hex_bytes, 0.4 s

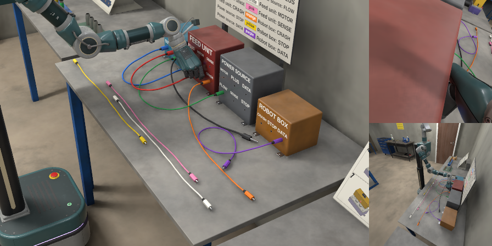R 47 949 1699, 21 94 25, 50 12 -86, 3, tips 14 34 105, 18 60 109, 7 45 63, -10 43 56, -22 42 51. Base. Camera 989, 0 57 82, 100 0 0

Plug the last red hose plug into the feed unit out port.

8257FC8037FE93A7FCFFF800800800800800800800800800800800800800800800800800800
